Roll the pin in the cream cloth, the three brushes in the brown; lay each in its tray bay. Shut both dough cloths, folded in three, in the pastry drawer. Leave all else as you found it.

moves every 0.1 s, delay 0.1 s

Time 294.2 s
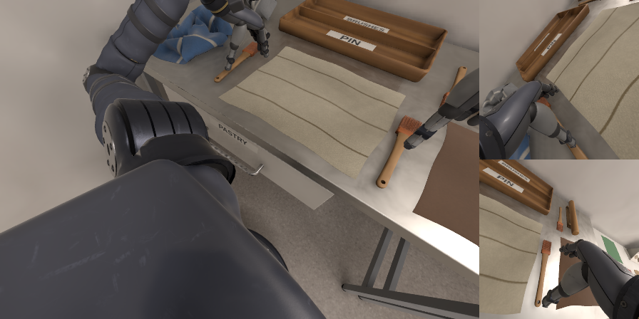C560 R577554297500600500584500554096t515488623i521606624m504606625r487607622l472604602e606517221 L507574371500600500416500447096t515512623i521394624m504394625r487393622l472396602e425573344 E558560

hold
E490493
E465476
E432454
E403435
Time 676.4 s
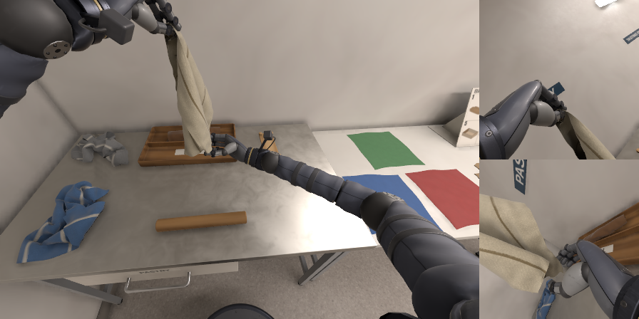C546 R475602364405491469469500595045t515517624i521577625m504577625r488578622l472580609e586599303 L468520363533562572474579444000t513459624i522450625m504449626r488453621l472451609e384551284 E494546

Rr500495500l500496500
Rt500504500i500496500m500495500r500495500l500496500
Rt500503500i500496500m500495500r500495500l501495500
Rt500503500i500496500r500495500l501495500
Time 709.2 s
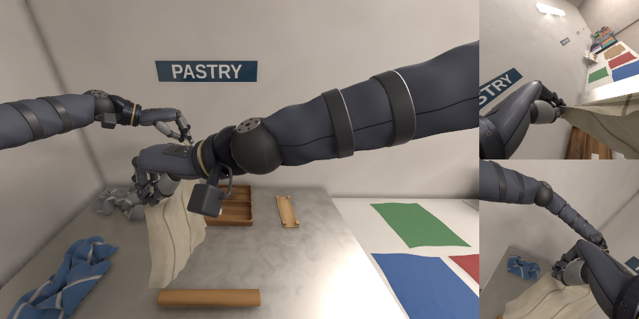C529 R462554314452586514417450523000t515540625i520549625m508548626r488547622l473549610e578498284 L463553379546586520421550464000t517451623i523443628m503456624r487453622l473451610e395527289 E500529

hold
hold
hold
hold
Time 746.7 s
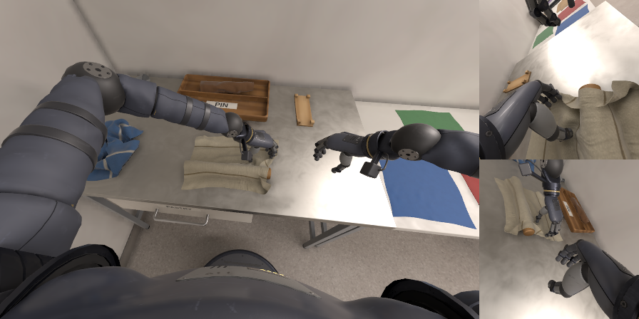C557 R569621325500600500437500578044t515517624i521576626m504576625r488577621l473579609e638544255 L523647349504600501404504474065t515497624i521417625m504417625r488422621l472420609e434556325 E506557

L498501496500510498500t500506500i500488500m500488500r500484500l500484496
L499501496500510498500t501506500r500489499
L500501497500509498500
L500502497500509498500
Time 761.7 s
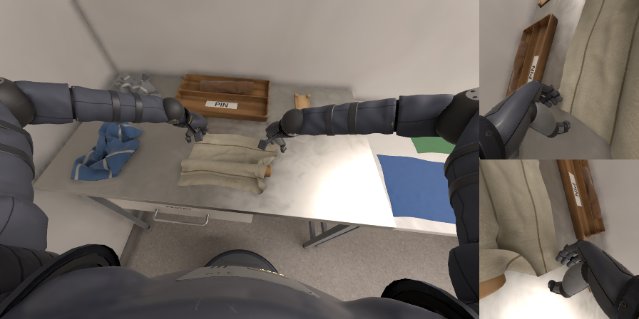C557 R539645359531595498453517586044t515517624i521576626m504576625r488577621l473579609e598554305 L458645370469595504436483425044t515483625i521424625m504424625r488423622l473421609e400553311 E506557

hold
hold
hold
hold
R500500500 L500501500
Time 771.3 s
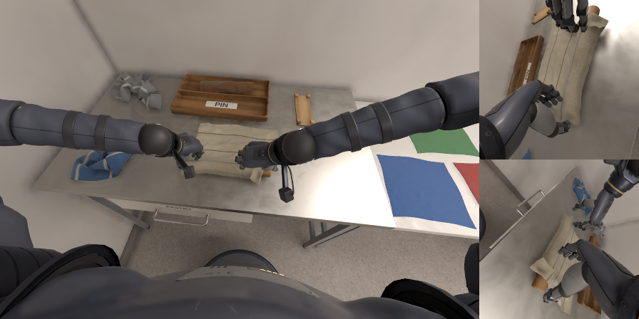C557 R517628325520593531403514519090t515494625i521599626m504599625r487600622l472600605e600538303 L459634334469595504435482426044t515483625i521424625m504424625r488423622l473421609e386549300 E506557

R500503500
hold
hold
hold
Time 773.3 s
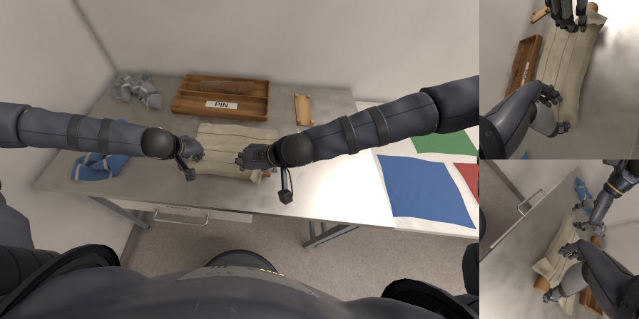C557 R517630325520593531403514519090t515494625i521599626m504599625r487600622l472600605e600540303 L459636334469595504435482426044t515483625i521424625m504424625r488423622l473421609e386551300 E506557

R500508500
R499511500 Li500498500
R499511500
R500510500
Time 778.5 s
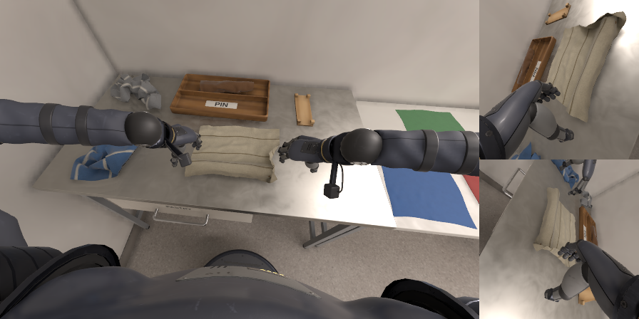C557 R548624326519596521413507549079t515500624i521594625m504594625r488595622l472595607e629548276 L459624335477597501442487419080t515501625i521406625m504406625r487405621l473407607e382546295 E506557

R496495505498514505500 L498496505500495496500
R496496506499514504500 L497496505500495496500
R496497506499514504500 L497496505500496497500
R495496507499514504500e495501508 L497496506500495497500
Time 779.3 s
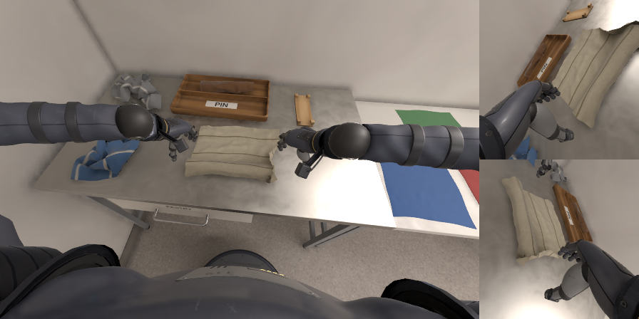C557 R543621331513599509442501581080t515500624i521594625m504594625r488595622l472595607e626552281 L457621340488599500454494411080t515501625i521406625m504406625r487405621l473407607e379547291 E506557

R493498509498514504500 L496498508500496496500
R492498510498514504500 L496498508500495496500
R492499510499514504500 L496499509500495497500
R492499510499514505500 L496499510501495497500
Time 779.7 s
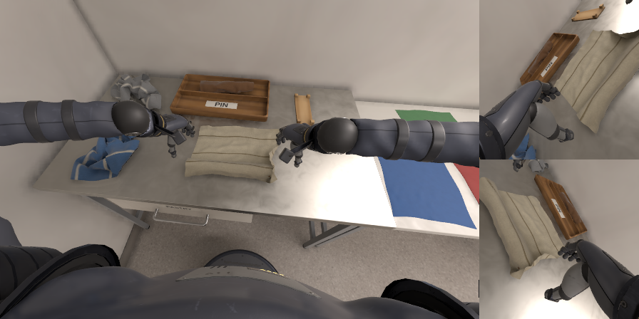C557 R540620335508600504461500592080t515500624i521594625m504594625r488595622l472595607e621554286 L455620344493600499460497408080t515501625i521406625m504406625r487405621l473407607e378547289 E506557

R492499511499514505500e488502512 L496499510501495496500e499497498
R492499511499514504500 L496499510500496497500e500497500
R493500509499511503500 L496499508500497498500
R495500506499508502500 L497500506500497498500
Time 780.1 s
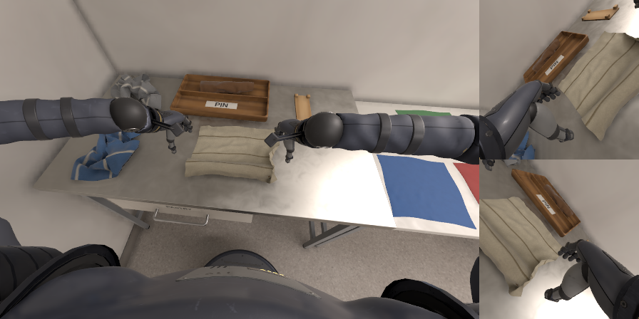C557 R536619340502600501482499598080t515500624i521594625m504594625r488595622l472595607e616556291 L454620348498600499467499406080t515501625i521406625m504406625r487405621l473407607e378547289 E506557

R498500503
R500500501500501500500
hold
R500499499 L500500500
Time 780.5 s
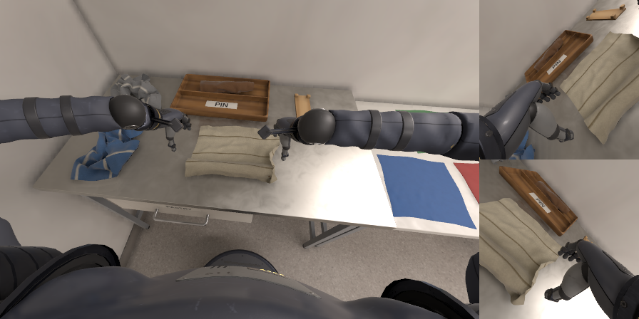C557 R535620341500600500489500599080t515500624i521594625m504594625r488595622l472595607e615557293 L453620350500600499469499405080t515501625i521406625m504406625r487405621l473407607e378547289 E506557

R499500499t500504500i500496500m500496500r500496500l500497502 L500500500t500497500i500504500m500504500r500504500l500500501
R495501498500501500500t500508501i500495501m500498500 L503502497500499500500i500503501m500501500
R490504495500503500500t500503500i500497500m500497500r500498500 L507504493500498500500t501486501i500508501m500504500
R485506491500504500500t500508500i500495500m500498500r500499500 L511506489501496500500t500499500i500501500m500501500
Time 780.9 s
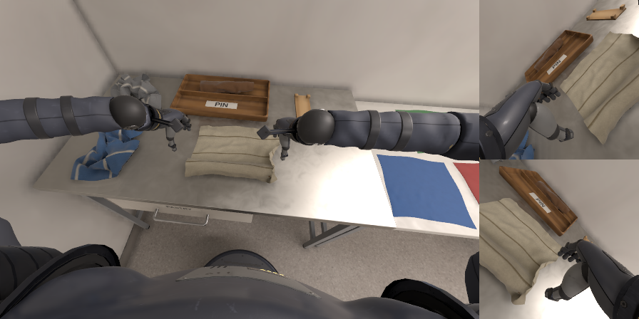C557 R534620341500600500490500600073t515503625i521591625m504591625r488592622l472593608e614557294 L453620349500600499470499405075t515499625i521408625m504408625r487408621l472407608e378548289 E506557

R481509489500505500500t500498500i500501500m500499500r500499500 L513508487501495500500t500491500i500506500m500504500
R481511490500505500500i500501500 L514510486500495500500t500505499i500498499m499500500
R482511491500505500500t500496500 L513512487500494500500
R485512492500506500500 L511513489500494500500m500499500
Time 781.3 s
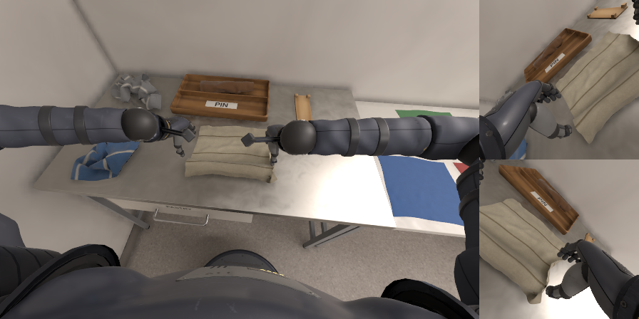C557 R527623337500600500497500600070t515505625i521590626m504590625r488591622l472592608e607562299 L459623344500600500476500403064t515491625i521413626m504411625r487409621l472408608e380550293 E506557

R487513493500506500500e483510509 L509513491500495500500t500502500
R490514494500505500500e485508507 L507514493500495500500
R492514495500505500500 L505514494500495500500
R496516497500504500500 L503515496500496500500
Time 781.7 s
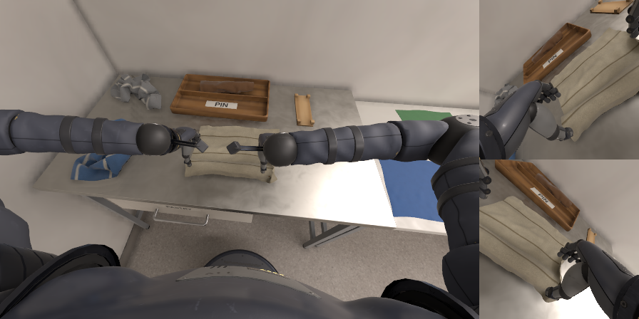C557 R521629334500600500506500600072t515503625i521590625m504590625r488591622l472592608e599566303 L463629340500600500484500401072t515497625i521410625m504410625r487409621l472408608e384554297 E506557

R498516499500503500500 L502516498500497500500
R500517500 L501517500e506507505
R500518500 L500518500e505506504
R500520499 L500520500
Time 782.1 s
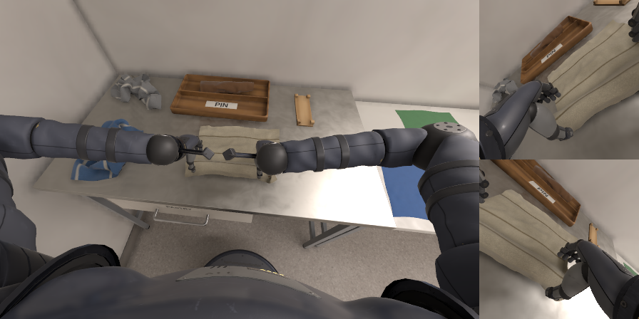C557 R520636333500600500511500599072t515503625i521590625m504590625r488591622l472592608e596572303 L464637339500600500489500401071t515497625i521410625m504410625r487409621l472408608e387559300 E506557

R500520500 L500520499
R500517500 L500517500
R500512500 L500512500
R500506500 L500506500
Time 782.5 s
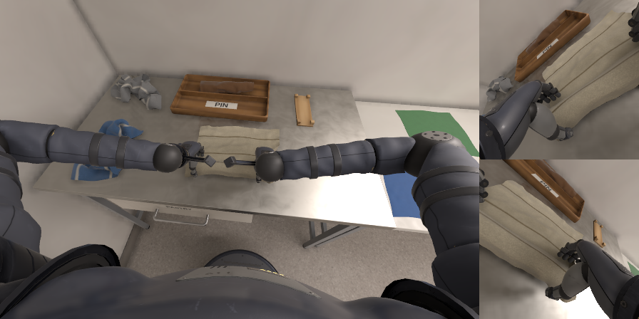C557 R520645333500600500510500599072t515503625i521590625m504590625r488591622l472592608e595576302 L464645339500600500489500401071t515497625i521410625m504410625r487409621l472408608e389563301 E506557

L500502499
R500500499 L500500499
hold
hold
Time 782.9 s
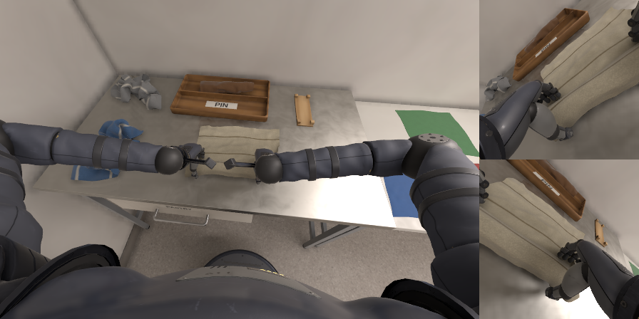C557 R519647333500600500510500599072t515503625i521590625m504590625r488591622l472592608e595577301 L464647339500600500489500401071t515497625i521410625m504410625r487409621l472408608e389564301 E506557

hold
Rt500503500i500495500m500495500r500495500l500493501 Lt500496500i500507501m500505500r500505500l500507501
hold
Rt500503500i500495500m500495500r500495500l500493501 Lt500496500m500505500r500505500l500507501
Rt500503500i500495500m500495500r500495500l500495500 Lt500496500i500503500m500505500r500505500l500505500
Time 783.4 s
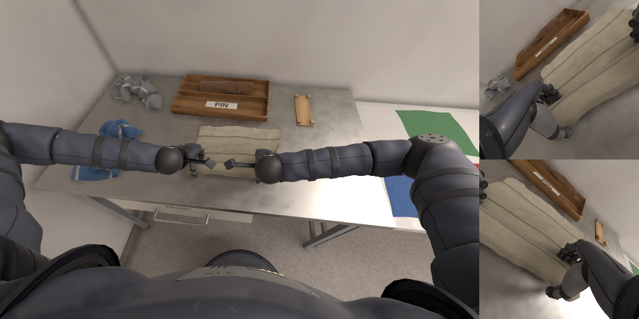C557 R519647333500600500510500599065t515506625i521586625m504586625r488587622l473585609e595577301 L464647339500600500489500401063t515493625i521416626m504414625r488413621l473414609e389564301 E506557

Rt500503500i500495500m500495500r500495500l500495500 Lt500496500i500503500m500505500r500505500l500505500
Rt500503500i500495500m500495500r500495500l500496500 Lt500496500i500503500m500505500r500505500l500504500
Rt500504500i500495500m500495500r500495500l500496500 Lt500496500i500504500m500505500r500505500l500505500
Ri500495500m500495500r500495500l500495500 Lt500496500i500505500m500505500r500505500l500505500
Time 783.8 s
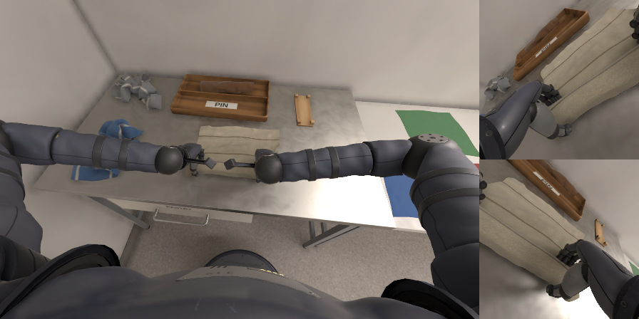C557 R519647333500600500510500599056t515509625i521580625m504580625r488581622l473580609e595577301 L464647339500600500489500401054t515489625i521419626m504420626r488419621l473420609e389564301 E506557

Rt500504500i500495500m500495500r500495500 Lt500496500i500506500m500505500r500505500l500504500
Rt500504500i500495500m500495500r500495500l500496500 Lt500496500i500506500m500505500r500505500l500505500
Rt500504500i500495500m500495500r500495500l500495500 Lt500495500i500507500m500505500r500505500l500505500
Rt500505500i500495500m500495500r500495500 Lt500495500i500507500m500505500r500505500l500505500
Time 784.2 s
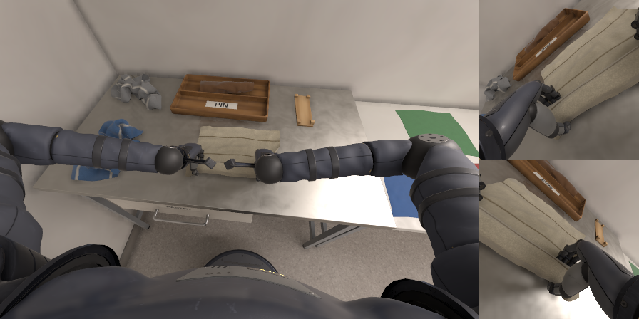C557 R519647333500600500510500599045t515514625i521574625m504574625r488574622l473574609e595577301 L464647339500600500489500401043t515484625i521427626m504426626r488425621l472426609e389564301 E506557

Rt500505500i500495500m500495500r500495500l500495500 Lt500495500i500507500m500505500r500505500l500505500
Rt500506500i500495500m500495500r500495500l500495500 Lt500494500i500508499m500506500r500505500l500505500
Ri500494500m500495500r500494500l500495500 Lt500498500i500509499m500506500r500505500l500505500
Rt500503500i500494500m500494500r500494500l500495500 Li500509499m500506499r500505500l500505500
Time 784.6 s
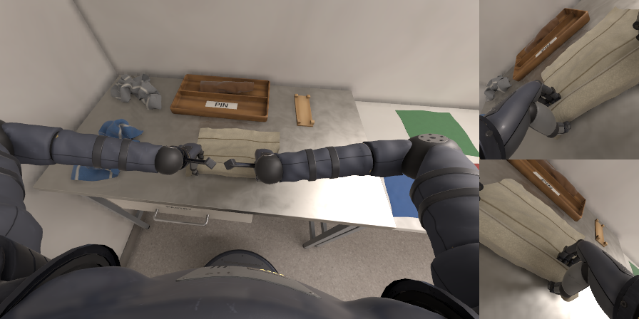C557 R519647333500600500510500599039t515515625i521569626m504569626r488570622l473569609e595577301 L464647339500600500489500401038t515485625i521432626m504431626r487430622l472433609e389564301 E506557

Ri500493499m500494499r500494499l500495500 Li500503499m500507499r500505500l500506500
Ri500492499m500493499r500493499l500494500 Lm500507499r500505500l500506500
Rt500505499i500492499m500493499r500493499l500494500 Lt500495499r500506500l500506500
Rl500494500 Lm500507499r500506499l501506500
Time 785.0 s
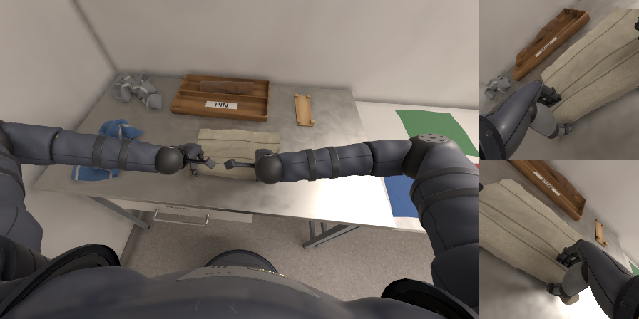C557 R519647333500600500510500599039t515510625i521564626m504564626r487565622l472563610e595577301 L464647339500600500489500401039t515489625i521435626m504436626r487434622l472439610e389564301 E506557

Rt500505499i500493499m500494499r500494500l500493500 Lt500487498i500504499m500503498r500508499l501500500
Rt500505499i500493499m500494499r500494500l501493499 Lt501475496i499509497m500505497
Rt500506500i500493499m500494499r500494499 Lt502464493i499514496m500508496r501506498
Ri500493499m500494499r500493499l501499499 Lt503463491i499515495r501508497
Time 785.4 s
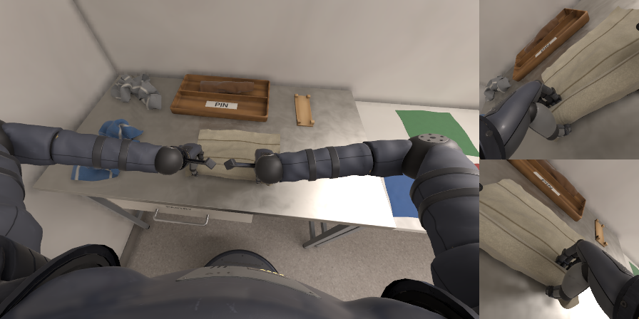C557 R519647333500600500510500599039t516505624i521559626m504559626r487559623l472558610e595577301 L464647339500600500489500401037t515489624i521436625m504436626r487435623l473440610e389564300 E506557

Rt499507500i500493499m500494499r500493499
Ri500492499m500494499r501493499 Lt503463491i500516495m501510496r501507497l500501500
Ri499497499m500493499r501498499 Lm501511496
Rt499515500i499493498m500496498r501495498 Lt503464491i499517494l500502500
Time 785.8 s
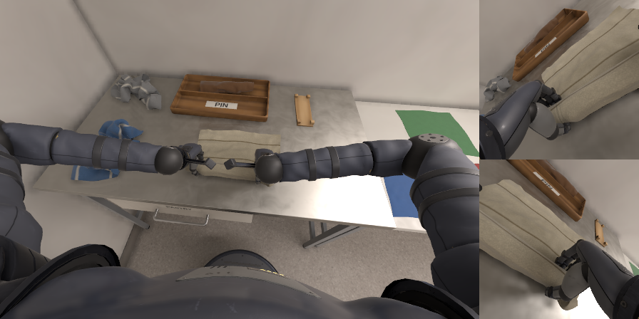C557 R519647333500600500510500599038t516503624i522557627m504557627r487557623l472557609e595577301 L464647339500600500488500401034t515486624i521436625m504436626r487434623l473440610e389564300 E506557

Rt500527498i498487495m500493496r501494497 Li499517494r501506498
Rt501539494i498481492m501490494r501493497l500499500 Lm501512496
Rt501541493i498480492m501489495
Ri500480492m501489495 Lt503464491l500501500
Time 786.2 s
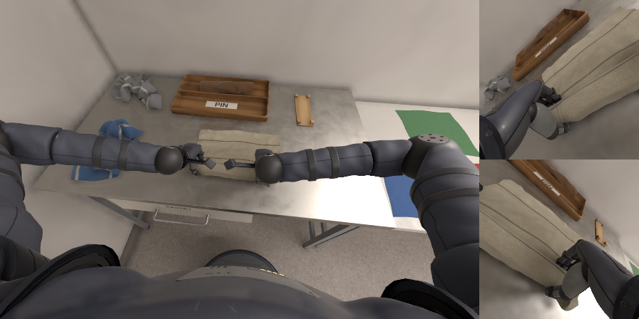C557 R519647333500600500510500599037t516505624i518556626m504557626r487557623l472557609e595577301 L464647339500600500489500401034t515485624i521436625m504437626r487434622l473442610e389564300 E506557

Ri503480492m501488495l500499500 Li499518494
Rt502541493i503479492m501487495
Rt502542492i500477491
R500499500m500486494l501498500 Lm500512495
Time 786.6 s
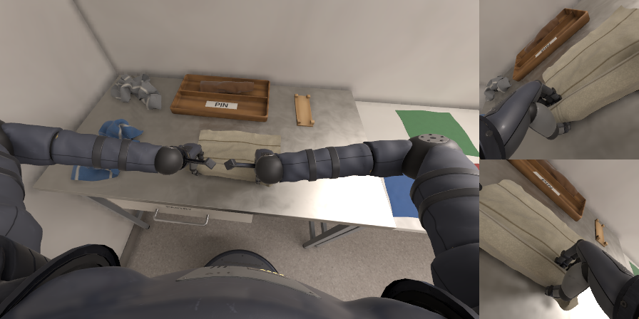C557 R520647333500600500510500599036t517505624i526555627m505556627r487556623l472556609e595577301 L464647339500600500489500401033t515485624i522437626m504437626r488434622l473443610e389564300 E506557

Rt501544492
Ri494477491m500486494 Lt502464491
Rt502544491l500498499
Rt502545491i495476490m502485493 Ll500501500
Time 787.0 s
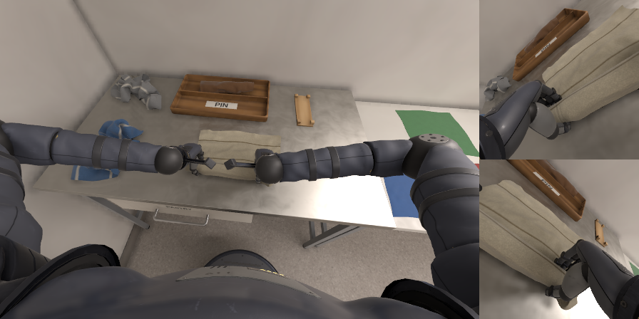C557 R520647333500600500510500599037t515504624i524556627m503555627r487556623l473555609e595577301 L464647339500600500489500401033t516485624i522437626m504437626r488434623l473443610e389564300 E506557

Rt502547490i494475489m503484493
hold
Lr500506498
R500497500 L500496500
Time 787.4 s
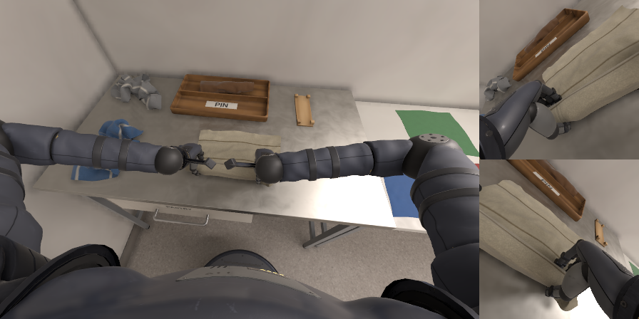C557 R520647333500600500510500599037t515503624i524555627m509555628r487555622l473554609e595577301 L464647339500600500489500401033t516485624i522436626m504437626r488434623l473444610e389564300 E506557

R499491500e500493503 L500490500
R499483501e501489504 L500482500500499501500
R499475500e503486504 L501474500500498501500m501513495
R500470500500499500500t503549490m496483492e504484503 L501470499t502463490
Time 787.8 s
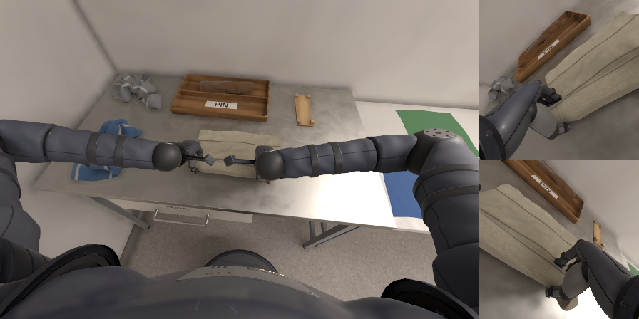C557 R519641333500600500510500599038t515503624i524555627m509555628r487556622l473553608e596575302 L464641339500600500490500401033t516485624i522436626m504437627r487434622l473444610e388562300 E506557

R500468499e504483503 L501469498499499500500
R499468498500499500500e503483503 L500469496i498519494m500513495
R499469497e503484503 L500469495500499500500
R499469496500499500500e503485502 L500470494
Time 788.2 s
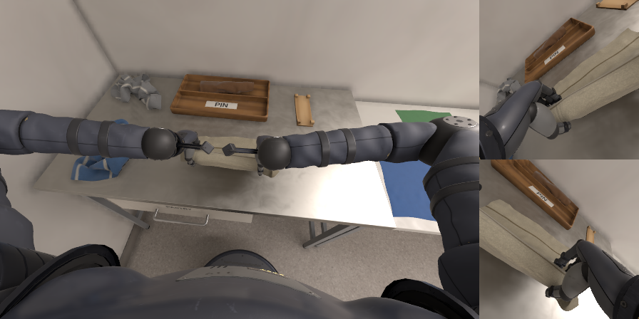C557 R519628333500600500509500600038t514502624i524555627m509555629r487556622l473553608e597568303 L464628338500600500491499400033t516484624i521437626m504437627r487433622l473444610e386555299 E506557

R499469495e502485502 L499470493500499500500l500501500
R499469494e501482503 L499469493m501514494
R499469494499499500500 L499470492500498501500
R499469494 L499470492i500520493e500484498
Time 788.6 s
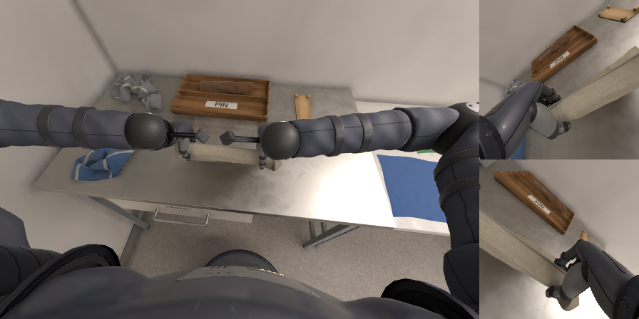C557 R519615331500600501508499600037t514503624i524555627m509554628r487556622l473554609e598561304 L464614335500600500492500400032t516484624i520437626m504437627r487433622l472445610e383549296 E506557

R500470494 L500470493
R500470494500500500500 L500470493
R499470493 L499470492
R499469492 L499470492t501463490
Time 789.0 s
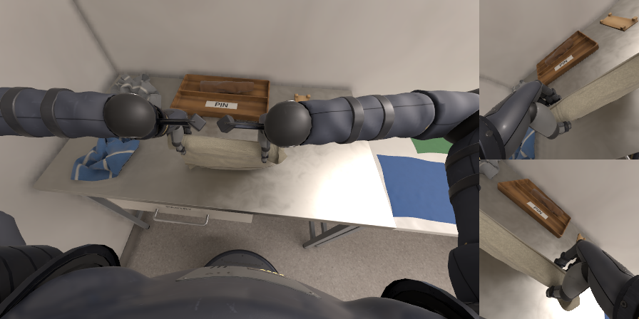C557 R519602328500600500507500600037t513503624i524555627m509554628r487556622l472554609e599554305 L463601331500600500493500400032t517484624i521437626m504437627r487433622l473445610e382543294 E506557

R499469492 L499470492
R499473492e498481501 L499473493
R500479493 L500480494
R500486496 L500487496
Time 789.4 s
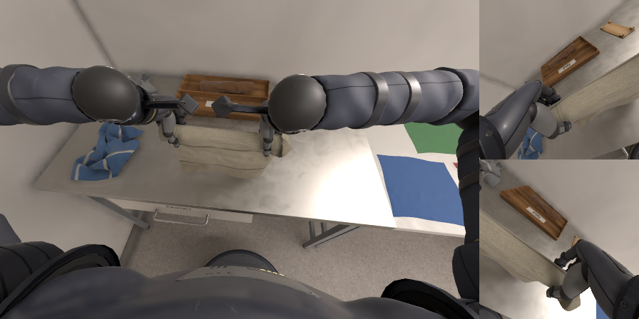C557 R518589325500600500506500600037t513503624i524555627m509554628r487556622l472554609e598546305 L463589328500600500494500400032t517484624i521437626m504437627r487433622l473445610e381538292 E506557

hold
hold
R500500500 L500500500
Le500496500
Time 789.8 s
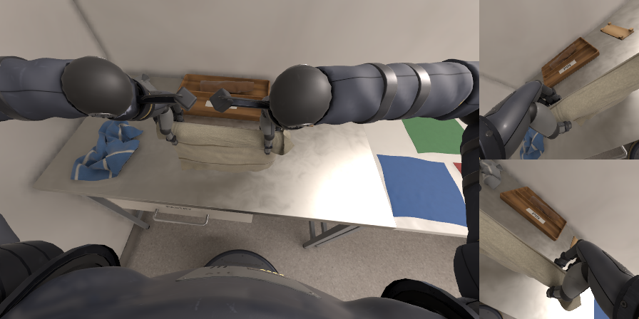C557 R518587324500600500507500600037t512503624i524555627m509554628r487556622l472554609e598544305 L463587328500600500493500400032t518484624i521437626m504437627r487433622l473445610e381537291 E506557

hold
hold
hold
hold
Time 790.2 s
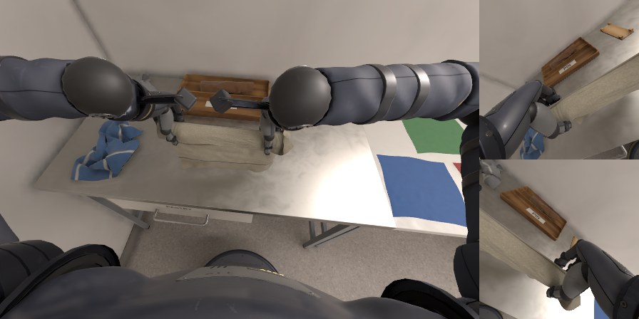C557 R518587324500600500507500600036t512503624i524555627m509554628r487555622l472554609e597544305 L463587328500600500494500400032t518484624i521437626m504437627r487434622l473445610e381536291 E506557

hold
hold
hold
hold
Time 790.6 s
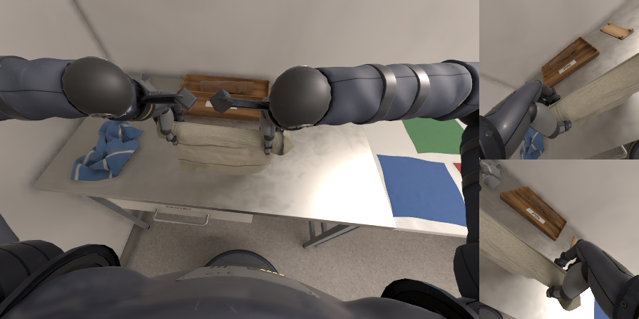C557 R518587324500600500507500600037t512503624i524555627m509554628r487555622l472554609e598544305 L463587328500600499494499400031t518483624i521437626m504437627r487434622l473445610e381536291 E506557

hold
hold
R500504498 L500505499
R501510497 L499510498
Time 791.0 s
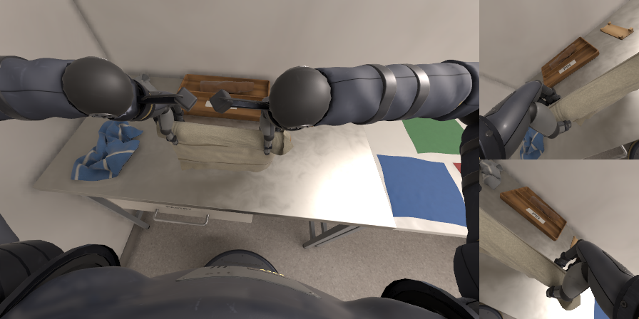C557 R518587324500600501507499600036t513503624i524555627m509554628r487555622l472554609e597544305 L463587328500600499494499400031t518483624i521437626m504437627r487435622l473445610e381536291 E506557

R501516497 L499515498
R501519497 L500511500
R501513498
L500499500
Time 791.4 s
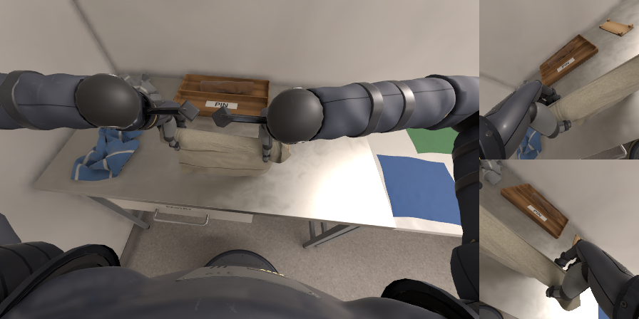C557 R518594323500600501507499600036t514503624i524555627m509554628r487555622l473554609e598548305 L463592327500600499493499400030t518482624i521437626m504437627r487436622l473445610e381539292 E506557

hold
hold
hold
hold
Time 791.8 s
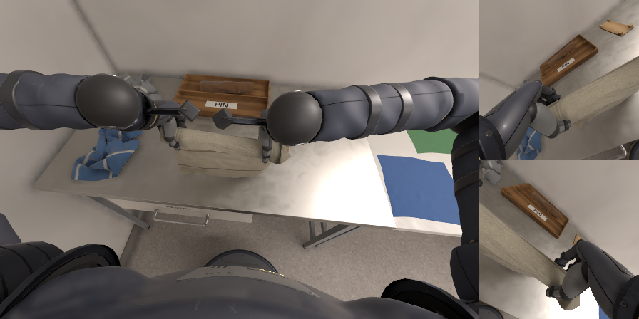C557 R518595323500600501507500600036t514504624i524555627m509554628r487555622l473553608e598549306 L463592327500600499494499400030t518482624i521437626m504437627r487436622l473445610e381539292 E506557

hold
hold
hold
hold
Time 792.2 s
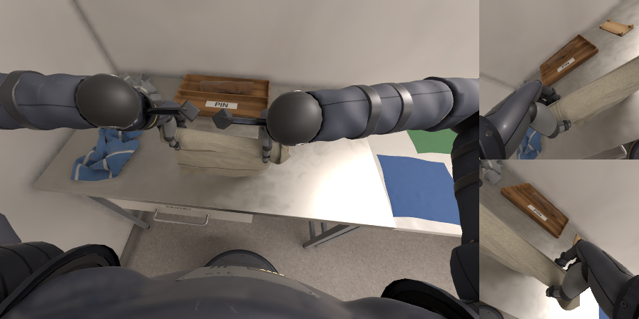C557 R518595323500600500507500600036t514504624i524555627m509554628r487555622l473553608e598549305 L463592327500600499493499400030t518482624i521437626m504437627r487436622l473445610e381539292 E506557

hold
hold
hold
hold
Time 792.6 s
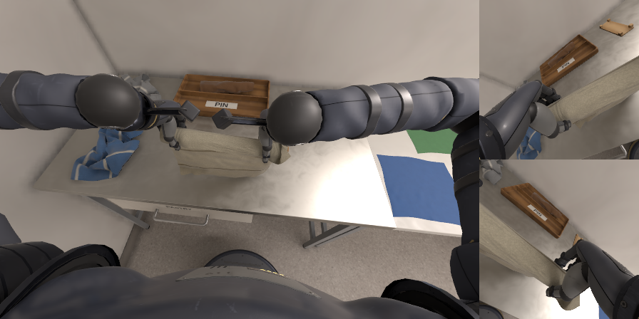C557 R518595323500600500507500600036t514504624i524555627m509554628r487555622l473553608e598549305 L463592327500600499493499400030t518482624i521437626m504437627r487436622l473445610e381539292 E506557

hold
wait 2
R501502503 L499503503
R502505507 L499508506
R503509511499500500500 L500513509
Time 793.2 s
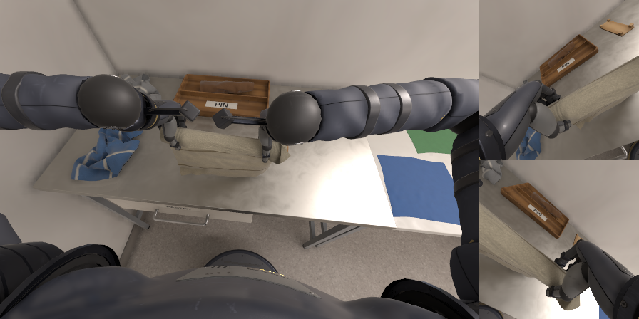C557 R518595324500600500507500600036t514504624i524555627m509554628r487555622l473553608e598549306 L463593328500600500493500400030t518482624i521437626m504437627r487436622l473445610e381539292 E506557

R503512514 L500517512501499500500
R503513516 L500519514
R503514516 L500519515
R503515515 L501518514e503505506
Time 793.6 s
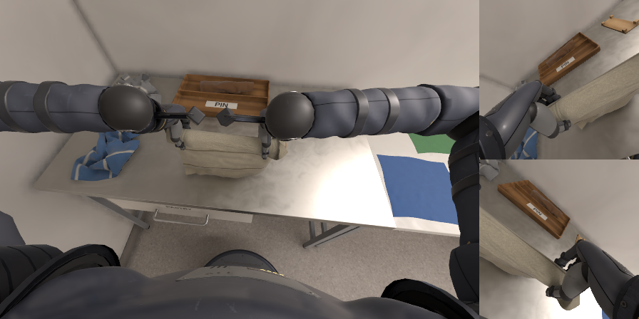C557 R519601330500600500506500600036t514504624i524555627m509554628r487555622l473554608e599552305 L463601333500600500494500400029t518481624i521437626m504437627r487436622l473445610e382542294 E506557

R503516515 L501518514r501504499e506504507
R503517515500500500500e500505499 L501518515
R503516515 L501517515
R503516516 L500517515
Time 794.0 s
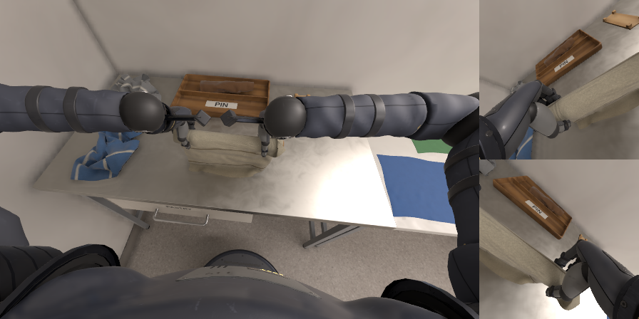C557 R520608336500600500506500600036t514504624i524555627m509554628r487555622l473554609e599556304 L464608340500600500494500400029t518481624i521437626m504437627r488437622l473445610e384545297 E506557

R503518516 L500518515
R503518515 L500518516
R503518515 L501517516
R503518516 L501517516
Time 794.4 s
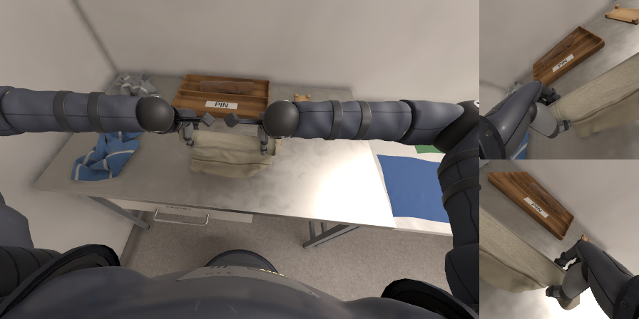C557 R521616343500600500506500600036t514504624i524555627m509554628r487555622l473554609e599559304 L465616347500600500494500400029t518481624i521437626m504437627r488437622l473445610e387548300 E506557

R503518516 L500518515
R503517515 L500518515
R503517515e496505501 L500517515
R503517515 L501517516
